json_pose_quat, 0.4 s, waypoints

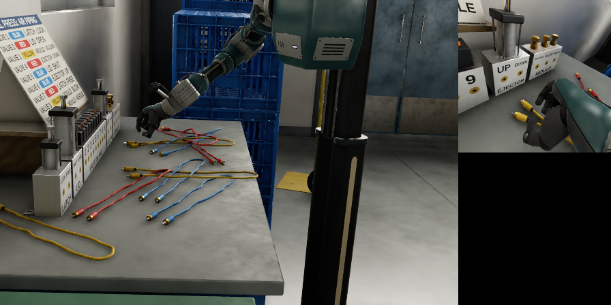R 382 -447 42, 45 -2 -90, 18 -98 11, 15, tips 17 26 106, 17 69 108, 7 44 74, -10 40 66, -22 39 60. Base. Camera 758 1225 492, -37 -89 -28, -93 37 5
{"arm": {"position": [0.382, -0.447, 0.042], "rotation": [0.034, 0.968, 0.101, 0.226], "gripper": 0.015, "thumb": [0.017, 0.026, 0.106], "index": [0.017, 0.069, 0.108], "middle": [0.007, 0.044, 0.074], "ring": [-0.010, 0.040, 0.066], "little": [-0.022, 0.039, 0.060]}, "base": [0.000, 0.000, 0.000]}

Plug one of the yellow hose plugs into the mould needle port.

{"arm": {"position": [0.399, -0.446, 0.012], "rotation": [0.031, 0.970, 0.089, 0.224], "gripper": 0.010, "thumb": [0.017, 0.031, 0.105], "index": [0.018, 0.062, 0.106], "middle": [0.007, 0.044, 0.073], "ring": [-0.010, 0.040, 0.065], "little": [-0.021, 0.039, 0.059]}}
